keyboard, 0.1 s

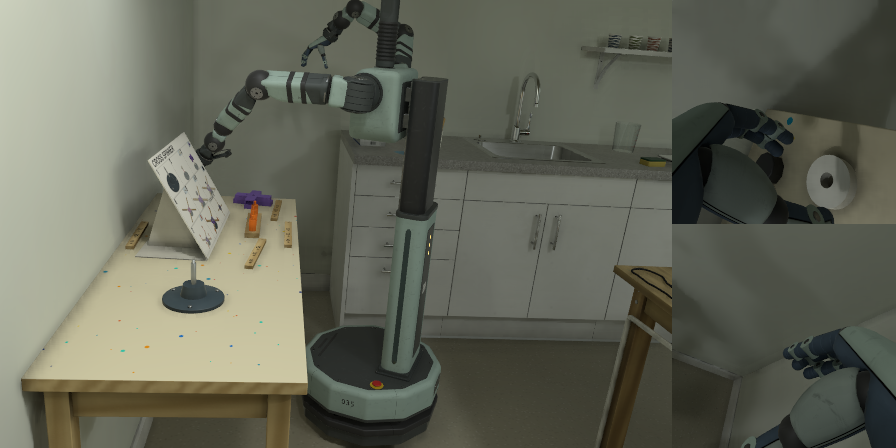R -74 155 2465, 0 100 0, -94 0 35, 81, tips 13 -10 103, 18 89 104, 3 90 105, -11 90 102. L -465 575 2060, -1 100 -1, 91 0 -42, 57, tips 13 -5 105, 20 -74 105, 5 -74 105, -9 -34 55. Base. Camera 620, 2 31 95, 100 -7 0

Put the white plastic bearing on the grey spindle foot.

L> d1 f9 w1
